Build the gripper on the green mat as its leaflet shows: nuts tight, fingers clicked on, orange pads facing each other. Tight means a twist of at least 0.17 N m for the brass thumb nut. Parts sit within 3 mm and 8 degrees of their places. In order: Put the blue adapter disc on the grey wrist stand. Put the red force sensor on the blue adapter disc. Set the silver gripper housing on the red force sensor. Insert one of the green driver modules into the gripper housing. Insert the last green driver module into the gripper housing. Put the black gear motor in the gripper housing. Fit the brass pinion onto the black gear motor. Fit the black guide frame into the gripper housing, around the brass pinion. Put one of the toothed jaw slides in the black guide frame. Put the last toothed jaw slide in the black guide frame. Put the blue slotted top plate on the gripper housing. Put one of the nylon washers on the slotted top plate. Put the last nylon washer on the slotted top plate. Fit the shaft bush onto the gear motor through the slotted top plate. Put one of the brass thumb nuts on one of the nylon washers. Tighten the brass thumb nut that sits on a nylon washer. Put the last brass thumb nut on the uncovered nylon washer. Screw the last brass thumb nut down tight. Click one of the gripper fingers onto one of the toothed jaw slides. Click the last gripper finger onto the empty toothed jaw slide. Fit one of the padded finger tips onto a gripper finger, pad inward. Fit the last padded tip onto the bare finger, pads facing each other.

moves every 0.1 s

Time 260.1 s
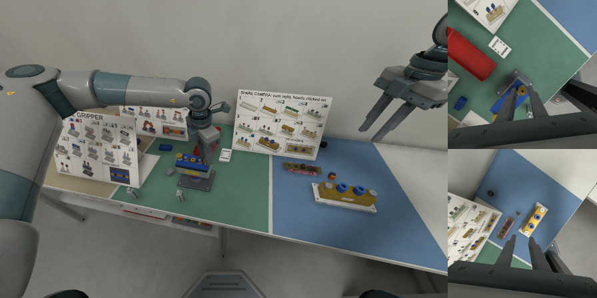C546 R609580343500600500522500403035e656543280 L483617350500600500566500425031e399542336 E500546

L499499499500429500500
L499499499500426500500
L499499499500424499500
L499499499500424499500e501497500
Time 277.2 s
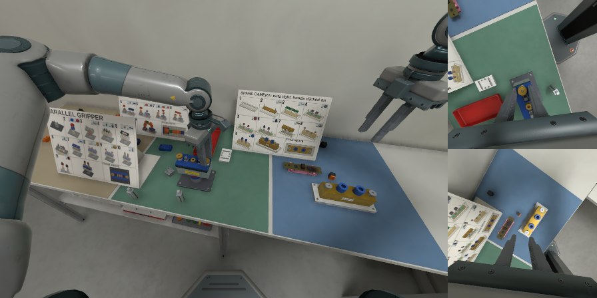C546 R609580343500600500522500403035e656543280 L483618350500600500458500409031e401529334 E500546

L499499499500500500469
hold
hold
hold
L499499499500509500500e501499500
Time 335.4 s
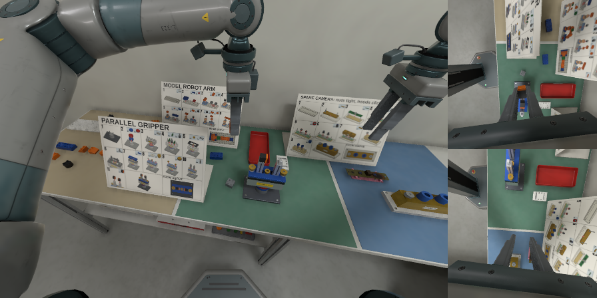C546 R610577343501600500524500597038e659541279 L508576344501600500502500600020e425517336 E500546

B495466446
B495465444
L501499498 B496470451
B497480466
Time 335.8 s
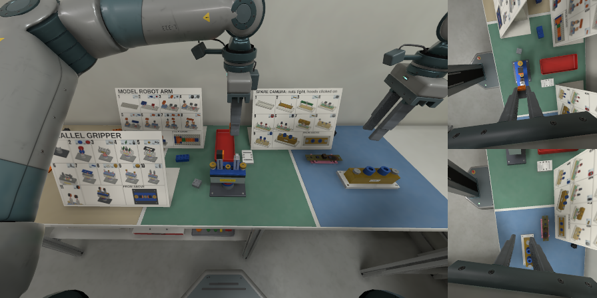C546 R608579343499600500524500597038e652541281 L506576344499600500502500600020e417517336 E500546

L491499500500500499500
hold
hold
hold
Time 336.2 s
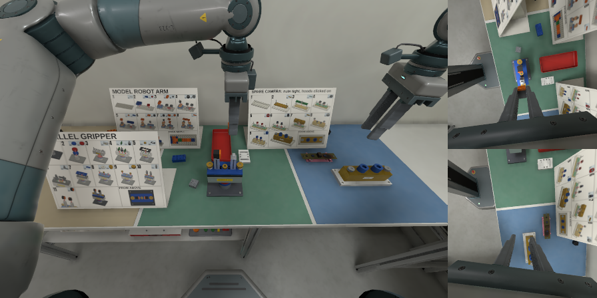C546 R608577344500600500524500597038e657541280 L506576344501600500502500600020e423517336 E500546

hold
L505499497
hold
hold
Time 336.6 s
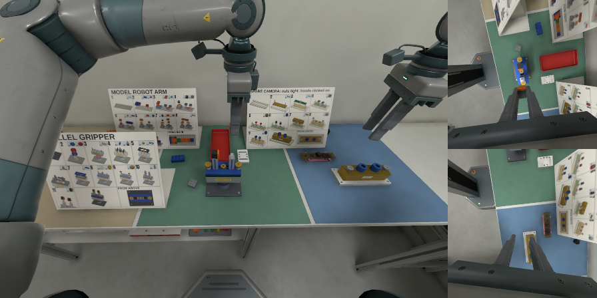C546 R609578344499600500524500597038e655541279 L507576344500600500502500600020e422517337 E500546

hold
hold
hold
hold
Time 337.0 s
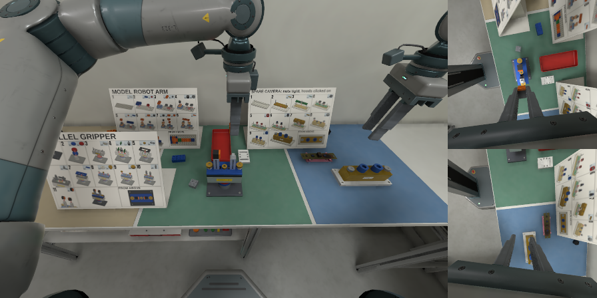C546 R609578343500600500524500597038e656541279 L507576344500600500502500600020e423517336 E500546

hold
L498501499
L496511499
L495523499
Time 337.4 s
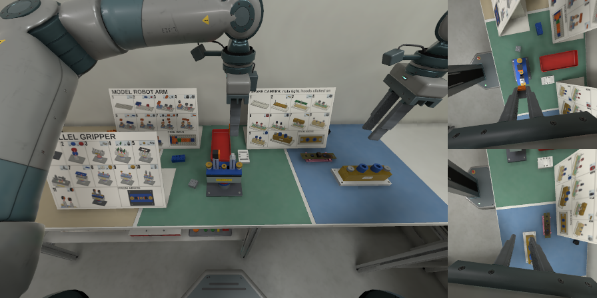C546 R609578344500600500524500597038e656541279 L507577344500600500502500600020e422517337 E500546

L494535499
L494542499
L494543499
L495539499
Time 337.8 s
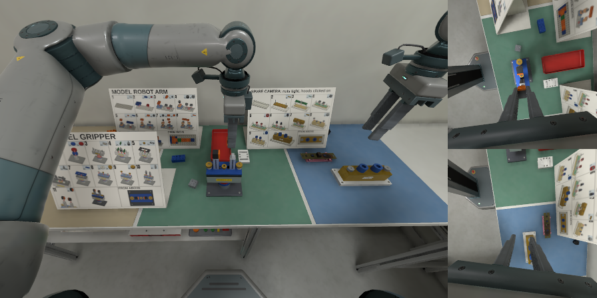C546 R609578344500600500524500597038e656541279 L505590344500600500502500600020e421525339 E500546

L497530499
L498522498
L499512499
L499506498
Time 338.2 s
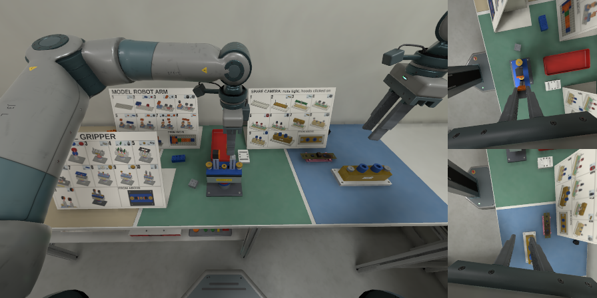C546 R609578343500600500524500597038e656541279 L505597344500600500502500600020e420530340 E500546

hold
hold
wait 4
L501500499500499500500
L503502499
